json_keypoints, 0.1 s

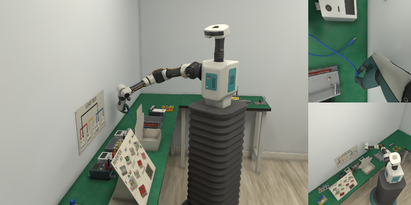R 171 -733 154, -74 -7 -67, 65 -29 -70, 0, tips 14 36 124, 16 57 126, 7 45 63, -10 43 56, -22 42 51. Base. Camera 1626 973 920, -69 -66 -30, -69 72 -1
{"arm": {"points": [259.6, -724.2, 234.3, 164.0, -729.7, 161.4, 177.2, -735.6, 147.3], "thumb": [13.9, 35.7, 124.2], "index": [16.0, 56.5, 126.0], "middle": [6.7, 45.4, 63.0], "ring": [-10.2, 42.9, 56.2], "little": [-22.0, 41.6, 51.4]}, "base": [0.0, 0.0, 0.000]}

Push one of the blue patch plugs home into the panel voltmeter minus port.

{"arm": {"points": [275.5, -714.5, 243.1, 190.1, -706.7, 158.6, 204.9, -710.5, 145.6], "thumb": [16.9, 46.7, 120.2], "index": [18.0, 45.5, 122.0], "middle": [6.7, 45.3, 63.4], "ring": [-10.4, 42.5, 56.5], "little": [-22.0, 41.6, 50.4]}, "base": [-0.1, -0.1, 0.000]}
